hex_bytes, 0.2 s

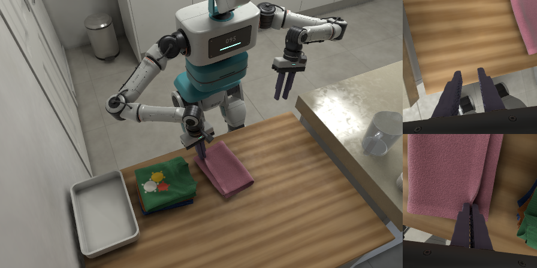R -19 1120 786, 12 99 1, -85 11 -52, 3. L 318 961 976, -12 94 -31, -93 -22 -30, 30. Base. Camera 1952, -2 78 63, 100 2 0

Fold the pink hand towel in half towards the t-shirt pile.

81882E7EC87B7FB80AF65800800800800800800C3F800800800
